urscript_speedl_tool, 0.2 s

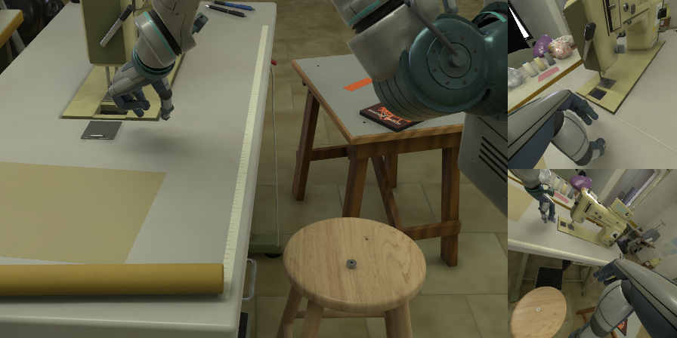R 265 375 1124, 0 100 0, -75 0 66, 93, tips 15 -10 122, 21 103 119, 4 105 123, -13 105 119, -28 101 98. L -175 528 1087, 19 95 26, 85 -2 -52, 33, tips 15 -23 121, 24 -72 123, 6 -71 123, -8 -31 78, -19 -32 71. Camera 1351, 0 51 86, 100 1 0

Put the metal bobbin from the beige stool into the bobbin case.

speedl(in_tool([0.001, 0.000, 0.000, 0.00, 0.00, 0.00]), a=5) # right
rq_move(0) # right
set_thumb([0.000, 0.000, 0.000]) # right
set_index([0.000, 0.000, 0.000]) # right
set_middle([0.000, 0.000, 0.000]) # right
set_ring([0.000, 0.000, 0.000]) # right
set_little([0.000, 0.000, 0.000]) # right
speedl(in_tool([0.135, 0.197, 0.035, -0.09, -0.11, 0.60]), a=5) # left
rq_move(164) # left
set_thumb([0.000, 0.000, 0.000]) # left
set_index([0.000, 0.000, 0.000]) # left
set_middle([0.000, 0.000, 0.000]) # left
set_ring([0.000, 0.000, 0.000]) # left
set_little([0.000, 0.000, 0.000]) # left
